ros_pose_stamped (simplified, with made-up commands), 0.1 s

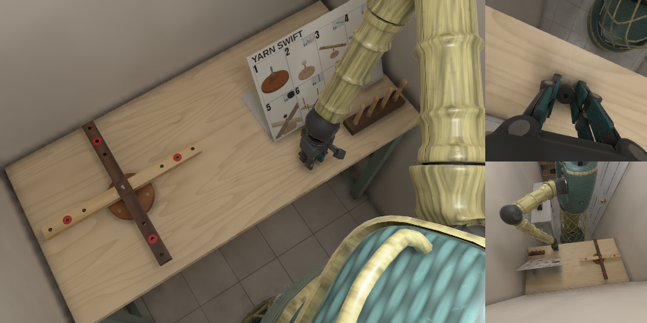R 465 -366 839, 0 -1 -100, 2 100 -1, 28. Base. Camera 164 101 2116, 31 -22 -93, -62 -78 -2
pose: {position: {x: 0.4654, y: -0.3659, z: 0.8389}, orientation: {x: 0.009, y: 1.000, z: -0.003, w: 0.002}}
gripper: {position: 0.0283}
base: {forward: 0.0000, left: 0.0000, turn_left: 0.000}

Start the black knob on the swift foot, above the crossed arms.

pose: {position: {x: 0.4665, y: -0.3643, z: 0.8441}, orientation: {x: 0.009, y: 1.000, z: -0.003, w: 0.003}}
gripper: {position: 0.0000}
